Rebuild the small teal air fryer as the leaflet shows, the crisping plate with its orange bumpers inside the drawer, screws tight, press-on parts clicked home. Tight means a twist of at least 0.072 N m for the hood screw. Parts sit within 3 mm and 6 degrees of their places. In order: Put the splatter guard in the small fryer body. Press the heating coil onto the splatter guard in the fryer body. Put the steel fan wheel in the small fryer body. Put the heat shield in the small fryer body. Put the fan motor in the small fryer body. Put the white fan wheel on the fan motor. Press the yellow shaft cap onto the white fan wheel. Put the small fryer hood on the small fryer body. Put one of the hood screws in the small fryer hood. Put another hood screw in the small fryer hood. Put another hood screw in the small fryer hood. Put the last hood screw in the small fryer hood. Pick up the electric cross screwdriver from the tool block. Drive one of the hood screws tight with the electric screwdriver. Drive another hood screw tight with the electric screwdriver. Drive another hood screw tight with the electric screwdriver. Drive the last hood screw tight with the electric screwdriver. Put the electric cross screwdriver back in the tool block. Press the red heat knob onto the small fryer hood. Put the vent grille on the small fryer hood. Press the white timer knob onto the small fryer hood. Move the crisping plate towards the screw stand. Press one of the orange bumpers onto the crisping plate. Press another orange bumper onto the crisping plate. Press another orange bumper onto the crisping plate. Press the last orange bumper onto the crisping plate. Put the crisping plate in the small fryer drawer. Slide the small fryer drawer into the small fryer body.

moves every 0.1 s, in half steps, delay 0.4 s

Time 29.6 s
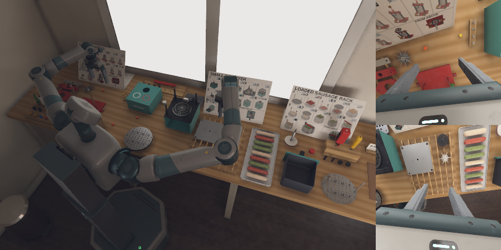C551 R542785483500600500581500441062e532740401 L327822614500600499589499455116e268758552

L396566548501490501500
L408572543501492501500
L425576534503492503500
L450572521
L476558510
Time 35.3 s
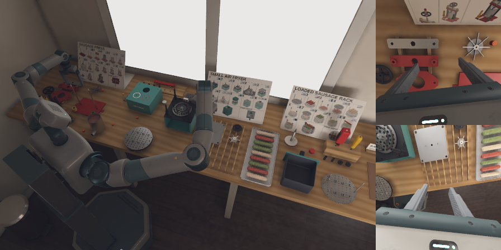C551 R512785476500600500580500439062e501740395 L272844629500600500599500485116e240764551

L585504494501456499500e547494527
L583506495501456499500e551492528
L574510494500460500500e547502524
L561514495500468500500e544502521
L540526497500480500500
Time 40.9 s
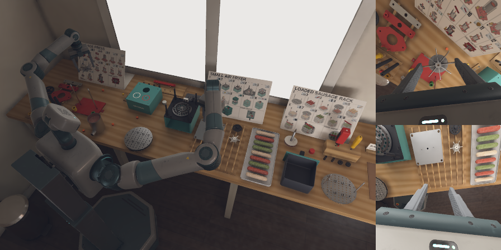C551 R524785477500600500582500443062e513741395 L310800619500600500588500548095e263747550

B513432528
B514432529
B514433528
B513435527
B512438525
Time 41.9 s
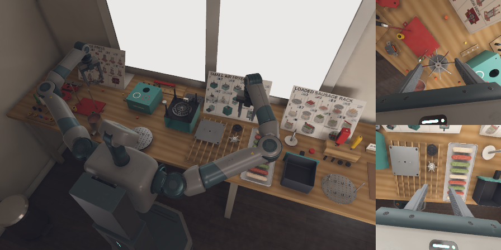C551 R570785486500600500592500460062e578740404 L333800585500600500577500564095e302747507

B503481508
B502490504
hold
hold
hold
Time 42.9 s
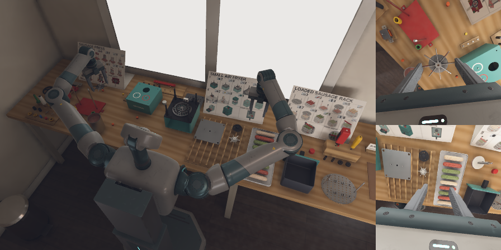C551 R587785492500600500594500466062e601740410 L343801574500600500572500569095e319747493

L525502491500502500500
L556508486500504500500
L593510479500506500500
L618510474500508500500
L632504471499508498500e534490525
L637500469499510498500
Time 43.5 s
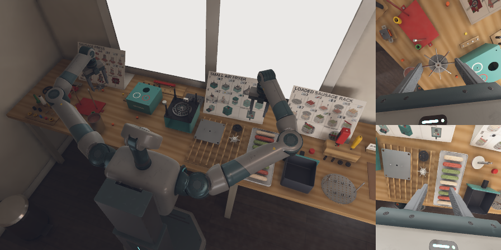C551 R587785492500600500594500466062e601740410 L344801574500600500572500569095e319747493

L639494468499508498500
L639490468499510498500
L639488468499510498500e562480540
L638486470499510498500e565478538
L638484470500508500500e572476539
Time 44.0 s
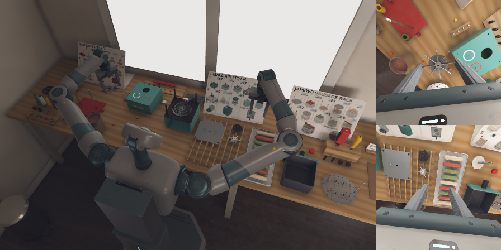C551 R587785492500600500594500466062e601740410 L367803569500600500576500565095e323747497

L637482469500508500500e580478541
L637482469500508500500e584478540
L637482469499510498500e590478538
L638482470501510497500
L636484471501510497500
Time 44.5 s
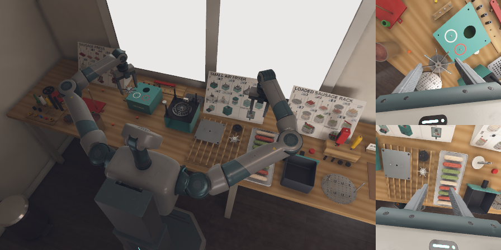C551 R587785492500600500594500466062e601740410 L396801563500600500580500560095e335743504

L635486470499508498500
L635490470500508500500e610484528
L637494469500510500500e615486525
L637502469502510499500e615490521
L635512470501510497500e617500520
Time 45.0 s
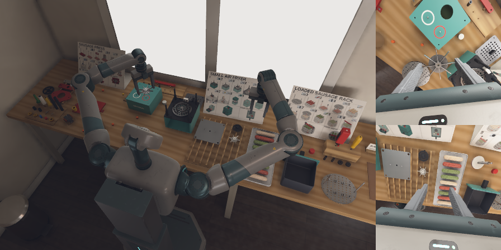C551 R587785492500600500594500466062e601740410 L425797557500600500584500554095e353738512

L632524471501508497500
L624542473499508498500
L613562475500508500500
L588588479
L562602485502504499500e560556511
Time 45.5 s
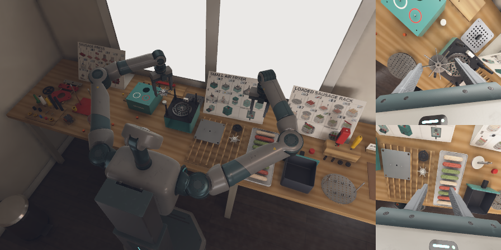C551 R587785491500600500594500466062e601740410 L454797551499600500587501549095e376735517

L536594490e534550509
L515574494501502497500e517540507
L504542495
L498520496
hold
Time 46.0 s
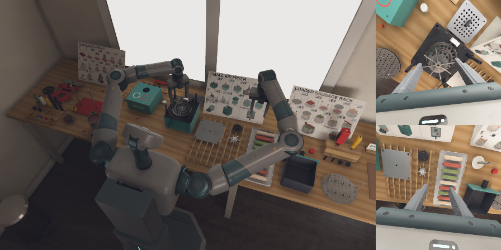C551 R588785491500600500594500466062e601740410 L476811547499600499590501545095e396742519

hold
hold
L497498499
hold
hold
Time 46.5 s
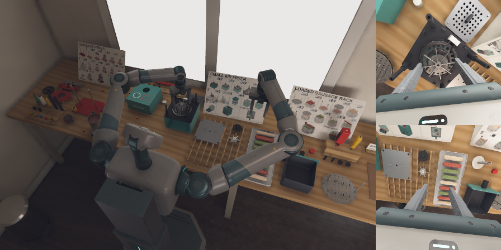C551 R587785491500600500594500466062e601740410 L479821546500600500590500544095e397747520

L495500498
hold
hold
L496498500
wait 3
L498508496
L500518496
L500524496
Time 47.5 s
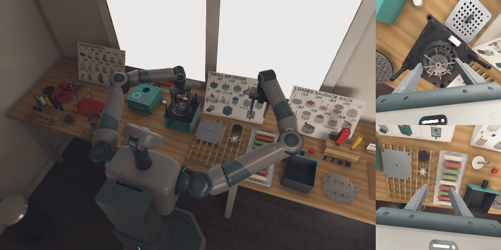C551 R587785491500600500594500466062e601740410 L478822546500600500590500544095e397747520

L500522496
L498514496
hold
hold
hold
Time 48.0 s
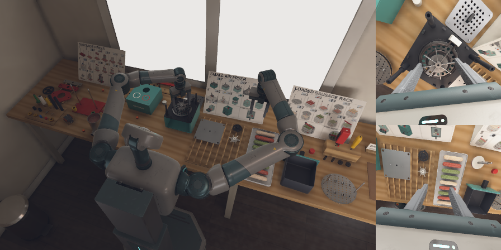C551 R587785491500600500594500466062e601740410 L478824546500600500590500544095e397748521

L497498499500500500513
hold
hold
hold
L497494499
L499470498
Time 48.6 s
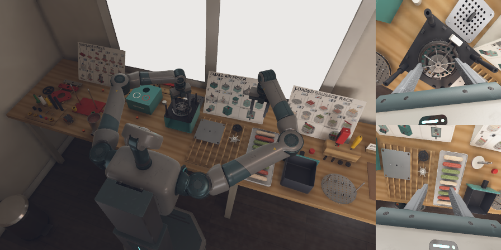C551 R587785491500600500594500466062e601740410 L478826546500600500590500544097e397750521

L500442496502502499500
L516410487502510499500
L534394475500518500490e537446485
L560396459500530500500e562446481
L579410447500540500500
L591434441500546500500
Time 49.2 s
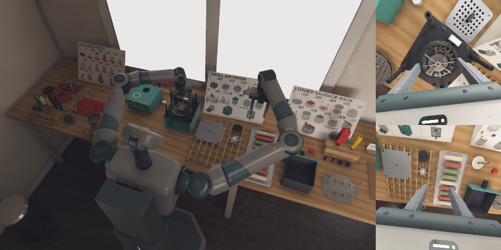C551 R587785492500600500594500466062e601740410 L479822546500600500590500544108e397748521

L595454439500548500500
L595480436500548500500
L595504436500548500500e593510476
L594534437500548500500e596524477
L591558441500546500500e592538477
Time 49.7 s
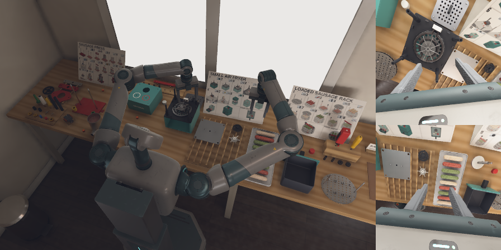C551 R587785491500600500594500466062e601740410 L489804539500600500596500526098e408738517

L579586447502542499500e579556483
L567606456501534497500e566568488
L549622465501526497500e553578493
L536630474499520498500e542582494
L524636481499514498500e534586496
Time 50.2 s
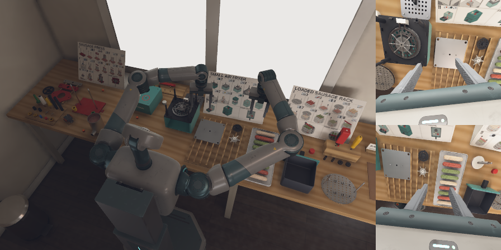C551 R587785491500600500594500466062e601740410 L512805525499600500599501488098e427740512

L516632487499510498500
L507610492
L502582495502502499500
L498546496
hold
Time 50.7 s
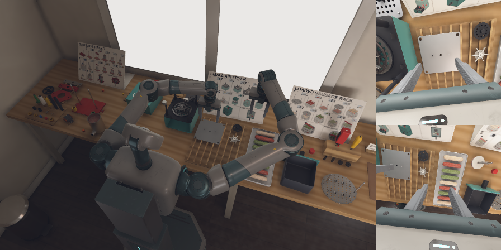C551 R587785492500600500594500466062e601740410 L523830518500600499595500469098e438754510

hold
hold
hold
L499516498
L501532497
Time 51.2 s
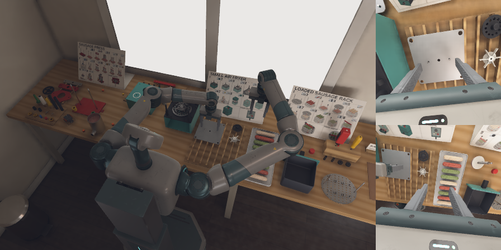C551 R587785491500600500594500466062e601740410 L524847518500600500594500467098e440765510

L501542497
L500540500
L497528499
hold
hold
L497498499500500500460
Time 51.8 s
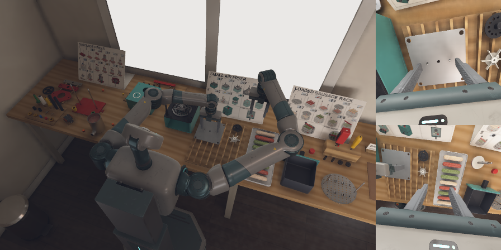C551 R587785491500600500594500466062e601740410 L524851517500600500594500467098e440768510

L497498499500500500460
L499498498500500500460
L499498498500500500490
L499498498500500500490
L496498497500500500490
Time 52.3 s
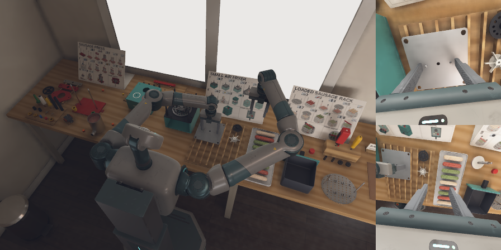C551 R587785491500600500594500466062e601740410 L524855517500600500595500467080e441770510

hold
hold
L497498499
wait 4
L497472499e504482498
L497444499e500466500
L497408499e500446500
L496382497e497434499
L497368499e494428497
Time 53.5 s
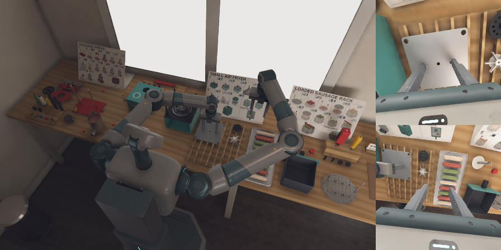C551 R587785491500600500594500466062e601740410 L524855517500600500594500467077e441770510

L496362500e495426494
L492364502e494428492
L485364506e494430492
L476366510e483430493
L465370519e475432495
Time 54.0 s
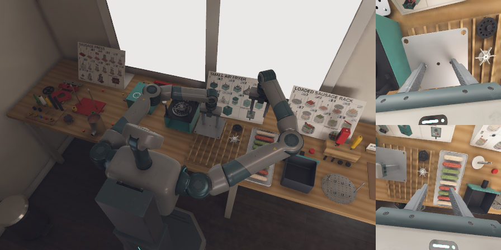C551 R587785491500600500594500466062e601740410 L524840518500600500595500467077e439759510

L451378528
L435388536
L419408547
L403432556
L393462563e414486525
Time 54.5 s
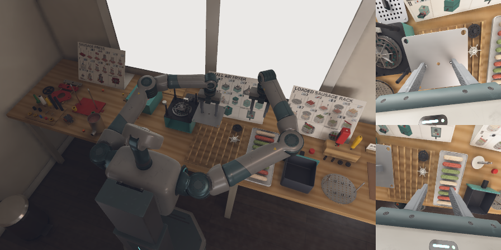C551 R588785491500600500594500466062e601740410 L521810519500600500594500467077e436743509

L388488566e407498526
L386510567e406512527
L389528565e407524526
L396542559e415534524
L406550554e427536520
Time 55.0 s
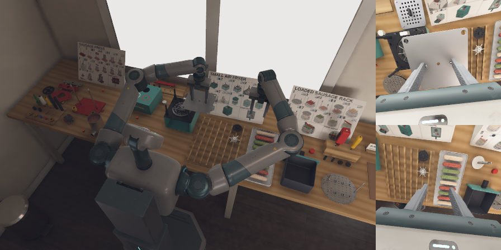C551 R587785491500600500594500466062e601740410 L507793528500600500594500467077e421734513

L432550538e448532514
L459542521
L483526507
hold
L497502499
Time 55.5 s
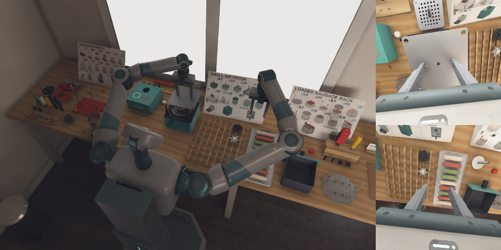C551 R587785492500600500594500466062e601740410 L483799543500600500594500467077e401738518

hold
hold
L496506497
L496512497
L496516497
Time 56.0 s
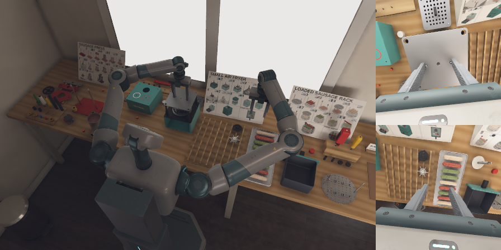C551 R588785491500600500594500466062e601740410 L478804546500600500594500467077e397741519

L496514497
hold
hold
hold
hold
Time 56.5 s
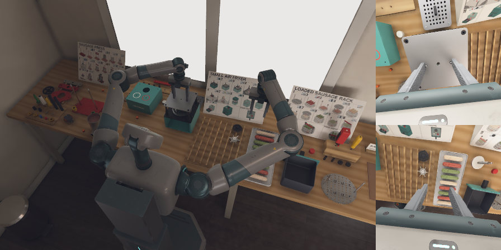C551 R587785491500600500594500466062e601740410 L478806546500600500594500467077e397742519

L499522498
L499546498
L497560499
L497556499
L497544499
L496532497
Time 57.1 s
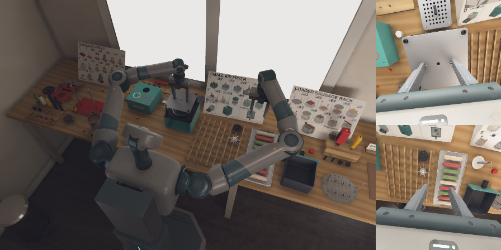C551 R587785491500600500594500466062e601740410 L478809546500600500594500467077e397744520

L496516497
hold
hold
hold
L497500499500500500513
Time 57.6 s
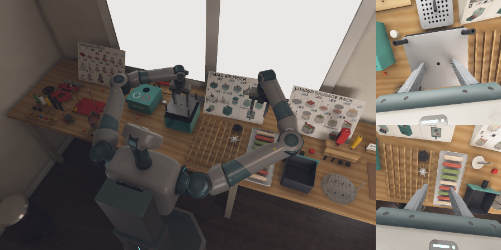C551 R587785492500600500594500466062e601740410 L478820546500600500594500467077e397750521

hold
hold
hold
L496484497
L496456497e504476495
L484432499e492460493
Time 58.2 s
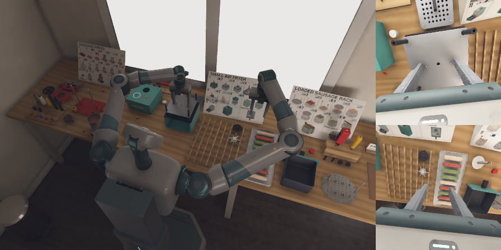C551 R587785491500600500594500466062e601740410 L478821546500600500594500467090e396751521

L462420500
L426424501500504500478
L386436501499506498500
L354452502499508498500
L335466503500508500500e355494481
L326478501498508501500e353502473
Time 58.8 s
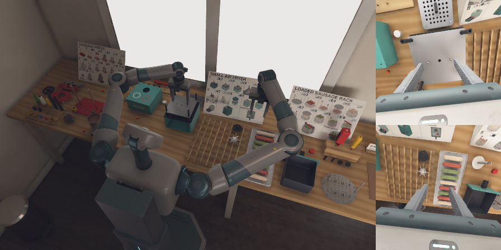C551 R588785491500600500594500466062e601740410 L476812546500600500594500467090e395745520

L324486500498508501500e353506464
L322494501498508501500e355512456
L321500503498508501500
L320506502499508503500
L320508502499508503500
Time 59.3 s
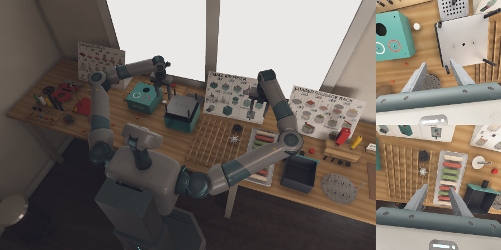C551 R587785492500600500594500466062e601740410 L448802547501600500593500462068e368742517

L323510503501508502500
L323514503500508500500e389532430
L325516502500508500500e395530424
L325518502498508501500e406530425
L325522502499508503500e415530425
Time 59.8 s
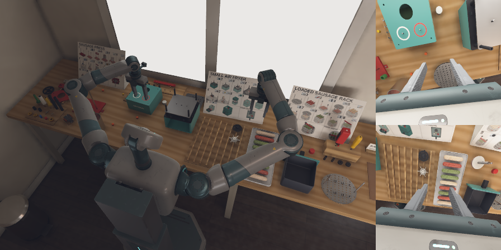C551 R587785492500600500594500466062e601740410 L411802548501600500590499457068e337746506

L325524502499508503500
L325526502501508502500
L326528501501508502500
L326532501501508502500
L328534500501508502500
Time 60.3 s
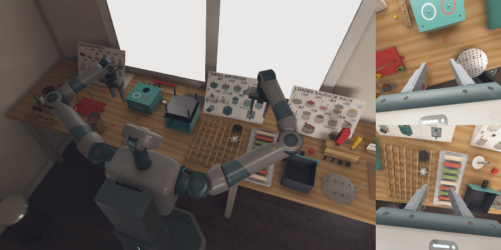C551 R587785492500600500594500466062e601740410 L374806549501600500587499451068e314753490

L327536502501508502500
L329538502501508502500
L329544502501508502500
L331548501501508502500
L334554501501508502500
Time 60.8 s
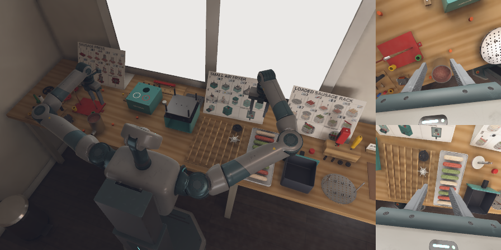C551 R587785492500600500594500466062e601740410 L338813550501600500584499446068e301760475

L336562502502508504500
L348570503502506504500
L361580503502506504500
Re498502505 L393578502e517506527
L428570501
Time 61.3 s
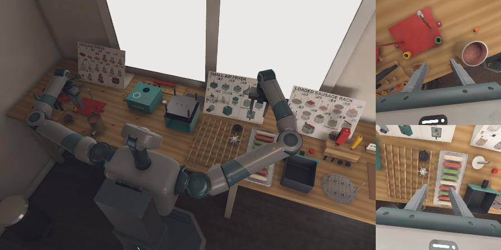C551 R587785492500600500594500466062e601740410 L302823551502600499581498441068e296764467

L462550502
hold
hold
hold
hold
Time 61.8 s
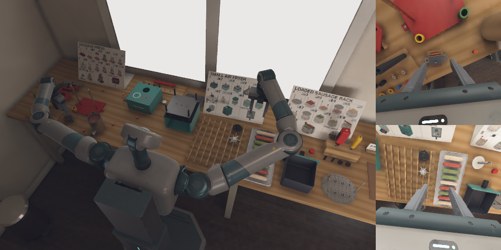C551 R587785492500600500594500466062e601740411 L276839552502600499579498438068e298766470

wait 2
L504496498
L505496497500502500500
L507496496
L505496497
hold
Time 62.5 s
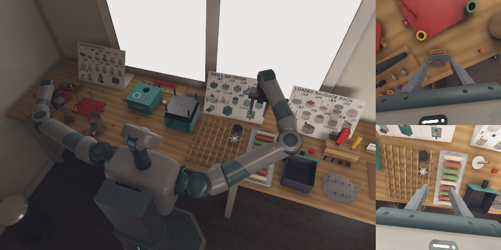C551 R587785492500600500594500466062e601740411 L274842552500600500579499438068e298766471

hold
L503520496
L503542496
L503558496
L501556497
L501538497
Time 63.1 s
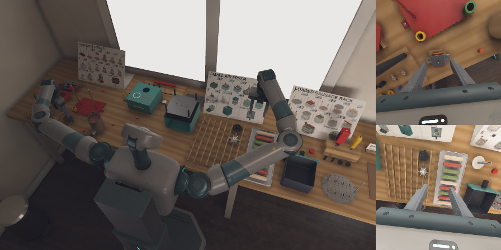C551 R587785492500600500594500466062e601740411 L274842552500600500578499438068e298766470

hold
hold
L501498497503498501460
L501498497503498501460
L501498497500500500460
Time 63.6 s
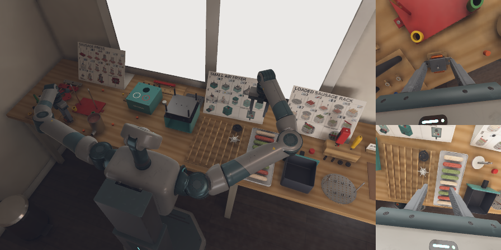C551 R587785492500600500594500466062e601740411 L275852552500600499578499437068e299769472

L501498497500500500490
L501498497500500500490
L501498497500500500490
hold
hold
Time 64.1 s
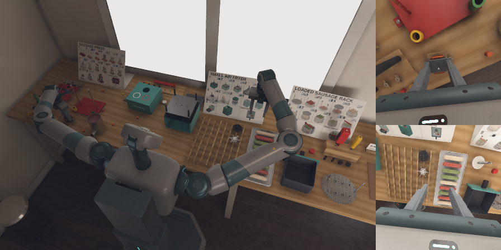C551 R587785492500600500594500466062e601740411 L275853552500600500578500438045e299769471

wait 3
L501470497
L502440499
L508408498
L521392498
L559394496500498500500
L595404495500496500500
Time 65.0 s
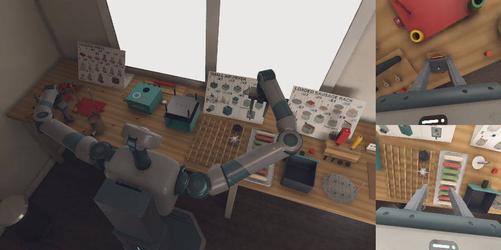C551 R587785492500600500594500466062e601740411 L275852552500600500578499438045e299769472

L629418496500494500500
L650426493500492500500
L664432493499492498500
Re498502505 L667438491499492498500e510484519
L670442492499492498500e519480531
